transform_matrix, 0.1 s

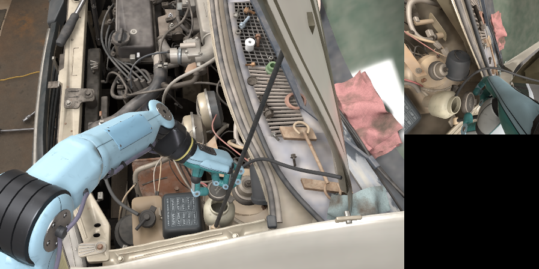R 638 374 933, 11 -53 -84, 98 21 0, 27, tips 16 18 107, 16 76 108, 6 45 63, -10 43 56, -22 42 51. Camera 578 -93 2007, 3 50 -87, 100 -7 -1
matrix: -0.179 0.977 0.113 0.638 0.819 0.211 -0.533 0.374 -0.545 -0.002 -0.839 0.933; gripper: 0.027; thumb: 0.016 0.018 0.107; index: 0.016 0.076 0.108; middle: 0.006 0.045 0.063; ring: -0.010 0.043 0.056; little: -0.022 0.042 0.051

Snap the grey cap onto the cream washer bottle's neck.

matrix: -0.179 0.977 0.115 0.638 0.819 0.213 -0.533 0.371 -0.545 -0.001 -0.839 0.930; gripper: 0.012; thumb: 0.017 0.031 0.103; index: 0.018 0.063 0.104; little: -0.021 0.041 0.052
